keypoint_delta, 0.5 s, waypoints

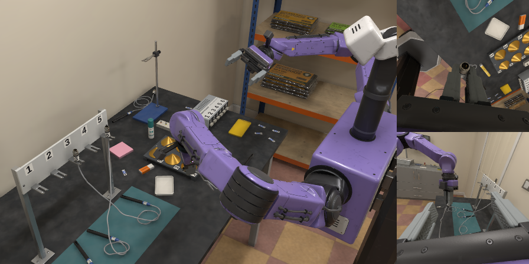R 162 604 1177, -64 7 -76, -73 -36 58, 94. L 4 801 914, 5 96 29, -28 -26 92, 14. Camera 1076, 2 59 81, 100 -4 0

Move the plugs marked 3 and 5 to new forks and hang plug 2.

R499500500 L443352383427494482404486507
